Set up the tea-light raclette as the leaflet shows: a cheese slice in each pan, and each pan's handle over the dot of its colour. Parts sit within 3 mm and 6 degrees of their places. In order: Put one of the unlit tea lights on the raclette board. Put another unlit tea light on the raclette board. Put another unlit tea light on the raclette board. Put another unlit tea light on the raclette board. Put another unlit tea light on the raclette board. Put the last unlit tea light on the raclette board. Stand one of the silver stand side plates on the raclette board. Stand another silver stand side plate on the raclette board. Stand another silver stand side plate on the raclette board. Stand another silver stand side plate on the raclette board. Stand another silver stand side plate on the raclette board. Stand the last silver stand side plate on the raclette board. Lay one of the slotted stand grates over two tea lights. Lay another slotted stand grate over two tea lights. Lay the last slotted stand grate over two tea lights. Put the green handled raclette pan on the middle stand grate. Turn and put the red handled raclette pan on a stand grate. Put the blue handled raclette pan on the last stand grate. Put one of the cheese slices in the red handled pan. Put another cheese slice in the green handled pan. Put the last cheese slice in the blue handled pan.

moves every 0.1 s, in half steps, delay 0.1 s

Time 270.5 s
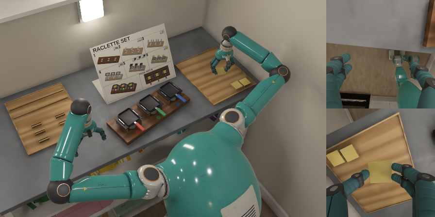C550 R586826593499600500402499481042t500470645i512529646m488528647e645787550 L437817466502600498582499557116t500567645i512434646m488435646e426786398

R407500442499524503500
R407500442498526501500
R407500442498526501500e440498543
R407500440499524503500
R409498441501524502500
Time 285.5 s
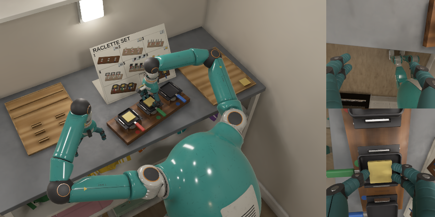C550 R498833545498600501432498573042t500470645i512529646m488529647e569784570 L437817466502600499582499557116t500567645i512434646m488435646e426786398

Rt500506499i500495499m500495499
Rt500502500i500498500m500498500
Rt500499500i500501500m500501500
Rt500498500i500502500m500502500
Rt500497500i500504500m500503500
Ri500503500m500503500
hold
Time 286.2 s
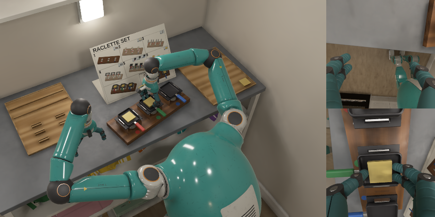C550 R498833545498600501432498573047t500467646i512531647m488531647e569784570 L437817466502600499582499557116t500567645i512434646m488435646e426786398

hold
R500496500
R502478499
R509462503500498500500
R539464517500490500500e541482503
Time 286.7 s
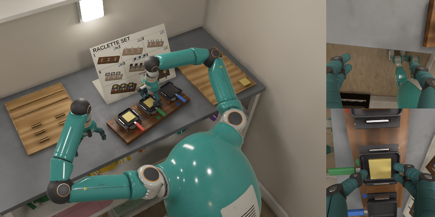C550 R499830545498600501431498573050t500466646i512533647m488533647e569784569 L437817466502600498582499557116t500567645i512434646m488435646e426786398

R571476531500484500500
R590488542500478500500
R598494544499472498500
R598498544501470497500
R598500544502470499500
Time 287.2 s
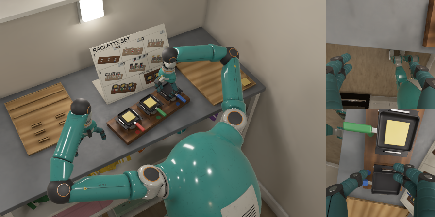C550 R520825554498600501418498558050t500466646i512533647m488533647e589783572 L437817466502600499582499557116t500567645i512434646m488435646e426786398

R598500544500470500500e609510486
R598500544499470498500e602508477
R598500544501470497500e600508470
R598500544501470497500e595506463
R598500544499470498500
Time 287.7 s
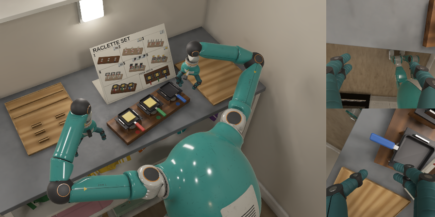C550 R547825566497600501405497532050t500466646i512533647m488533647e618786567 L437817466502600499582499557116t500567645i512434646m488435646e426786398

R596500544499470498500
R596500544501470497500
R598500544502470499500
R598500544502470499500
R598500544501470497500
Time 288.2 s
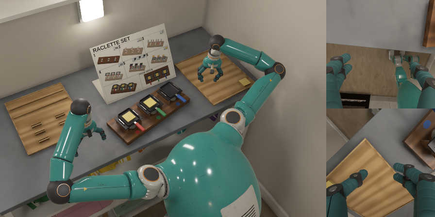C550 R577825580497600500400497502050t500466646i512533647m488533647e644788550 L437817466502600499582499557116t500567645i512434646m488435646e426786398

R598500544499470498500
R598500544499470498500e537508459
R598500544502470499500e531510465
R598500544502470499500
R600506543501468497500
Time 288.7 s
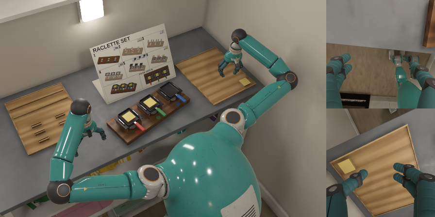C550 R602825590497600499403497477050t500466646i512533647m488533647e653789541 L437817466502600499582499557116t500567645i512434646m488435646e426786398

R594514543501470497500
R584528538501472497500
R571542531501474497500
R549552522502478499500
R530554513502484499500e506510494
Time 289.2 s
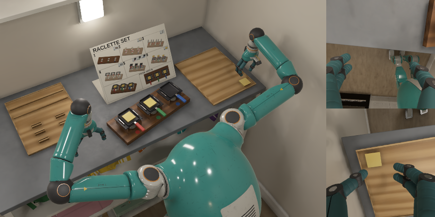C550 R625833600498600499412498452050t500466646i512533647m488533647e657789535 L437817466502600499582499557116t500567645i512434646m488435646e426786398

R515546508502490499500
R503534503
R500518500500498500500
hold
hold
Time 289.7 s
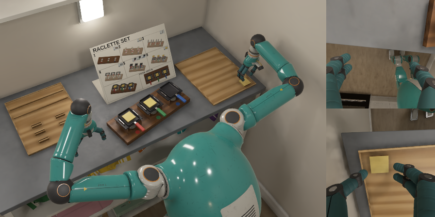C550 R627842601498600499416498446050t500466646i512533647m488533647e658790533 L437817466502600499582499557116t500567645i512434646m488435646e426787398

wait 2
R501520502t500497500i500504500m500504500
R503540501499500498500
R503544501
R500538500
R500526500
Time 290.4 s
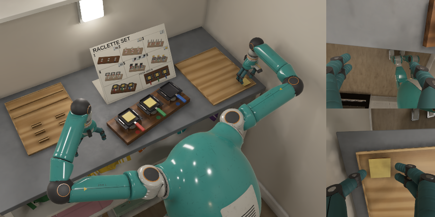C550 R628849602499600499416499446056t500463646i512536646m488536647e658790534 L437817466502600499582499557116t500567645i512434646m488435646e425787398

R500516500
R500508500
Rt500499500
hold
hold
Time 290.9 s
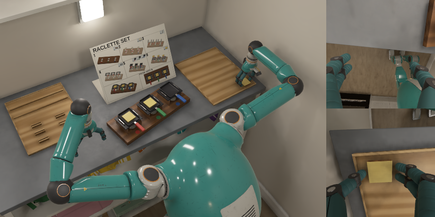C550 R628852602499600499416499446057t500463646i512536646m488536647e658790534 L437817466502600499582499557116t500567645i512434646m488435646e425787398

Rt500509500i500492500m500492500
Rt500512500i500488500m500488500
R500502500t500512500i500488500m500488500
Rt500503499i500499499m500499499
Rt500506498i500498499m500498499
Rt500509497i500496498m500496498
Ri500495499
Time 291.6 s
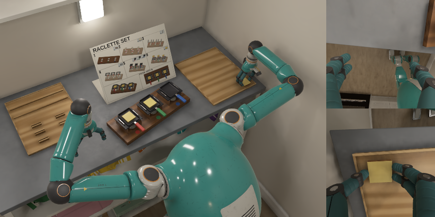C550 R628852602499600499416499446044t500469645i512530646m488530647e658790534 L437817466502600499582499557116t500567645i512434646m488435646e425787398

Rt500509498i500493499m500493499
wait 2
R502492499
R502478499
R497454499500506500500
R491430497500514500500
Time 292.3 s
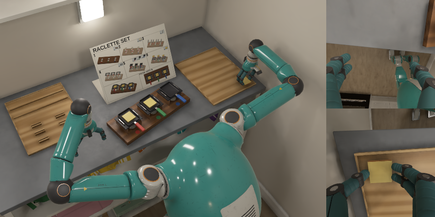C550 R628849602499600499415499447042t500470645i512529646m488529646e658790534 L437817466502600498582499557116t500567645i512434646m488435646e425787398

R479418492500522500500e496500508
R460414488500530500500e492502515
R437424481500536500500
R415448473498536501500
R403472468498536501500
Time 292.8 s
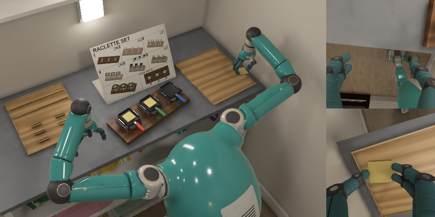C550 R614827597499600500404499473042t500470645i512529646m488529646e655789538 L437817466502600498582499557116t500567645i512434646m488435646e426786398

R399488468501536502500
R398496466501538502500
R398500466499538503500
R397500466499536503500
R397500466498536501500
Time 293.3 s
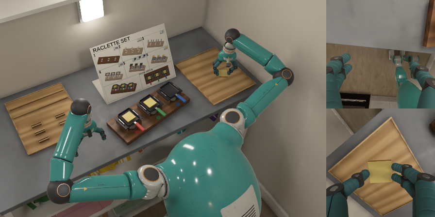C550 R589826589499600500400499504042t500470645i512529646m488529646e649788545 L437817466502600498582499557116t500567645i512434646m488435646e426786398

R397500466498538501500
R397502466499538503500
R397500466501538502500
R399500468501536502500e425494548
R397500468499536503500e419490543
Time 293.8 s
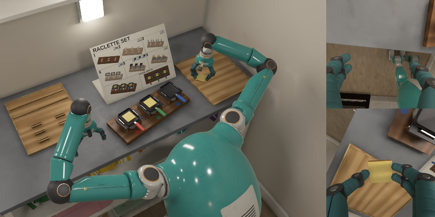C550 R560826580499600501408499538042t500470645i512529646m488529646e632788560 L437817466502600498582499557116t500567645i512434646m488435646e426786398

R397498466499538503500e412490539
R401502467500536500500
R406502470500534500500
R417504472501528502500
R429508477501522502500
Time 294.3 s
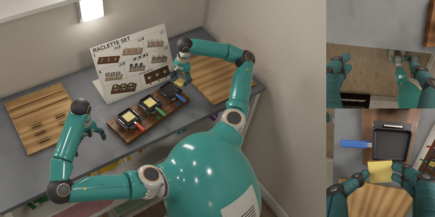C550 R533826571499600501425499566042t500470645i512529646m488529646e608786570 L437817466502600498582499557116t500567645i512434646m488435646e426786398

R448512483501514502500
R470518491499506503500
R486516496
R496508499500500500500
R499502498
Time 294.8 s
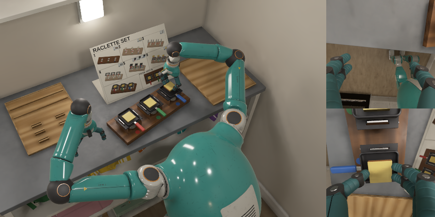C550 R523830568499600501431498573042t500470645i512529646m488529646e597787573 L437817466502600498582499557116t500567645i512434646m488435646e426786398

hold
hold
R500508500
R500518500
R500520500
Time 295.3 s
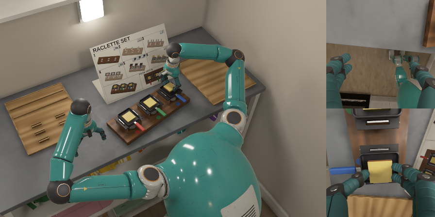C550 R523831568499600501431498573042t500470645i512529646m488529646e597787573 L437817466502600499582499557116t500567645i512434646m488435646e426786398

R500514500
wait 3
Rt500504499i500497499m500497499
Rt500501500i500499500m500499500
Rt500498500i500502500m500502500
Rt500497500i500503500m500503500
hold
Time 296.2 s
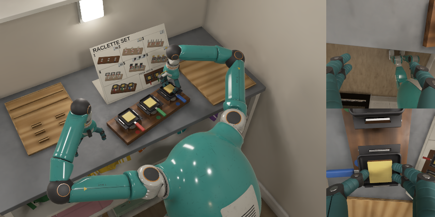C550 R523833568499600501431498573044t500468645i512530646m488530647e597789573 L437817466502600499582499557116t500567645i512434646m488435646e426786398

hold
R500492500i500502500m500502500
R500474500
R502450499e496476493
R502428499e491468490
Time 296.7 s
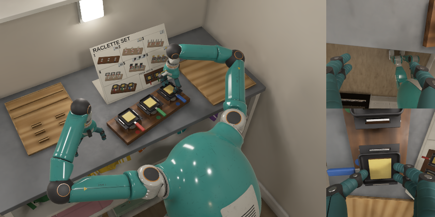C550 R523831568499600501431498573049t500466645i512533646m488533647e597788573 L437817466502600498582499557116t500567645i512434646m488435646e426786398

R504414499e488466489
R508404498e489462487
R518406496e502452480
R530416495e518452477
R544440494e533464479
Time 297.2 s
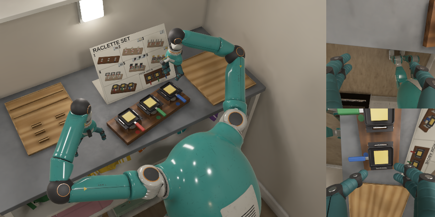C550 R525808567499600501431498573050t500466645i512533646m488533647e595777569 L437817466502600498582499557116t500567645i512434646m488435646e426786398

R553474493e544486488
R551494494
R541500495
R524502496
R510500497
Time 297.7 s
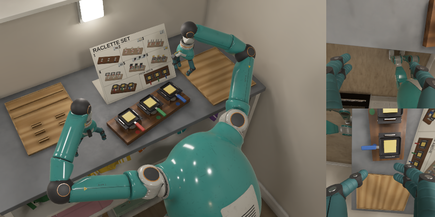C550 R538800566498600501431498573050t500466645i512533646m488533647e606774566 L437817466502600498582499557116t500567645i512434646m488435646e426786398

R502500499
hold
hold
hold
hold
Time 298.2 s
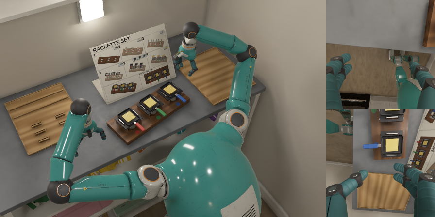C550 R539800565499600501431498573050t500466645i512533646m488533647e607774566 L437817466502600499582499557116t500567645i512434646m488435646e426786398

hold
hold
hold
hold
hold
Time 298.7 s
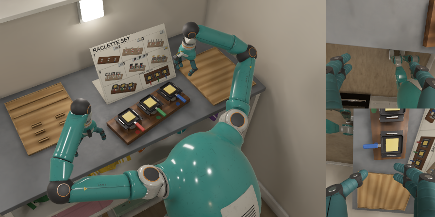C550 R539800565499600501431498573050t500466645i512533646m488533647e607774566 L437817466502600499582499557116t500567645i512434646m488435646e426786398

done
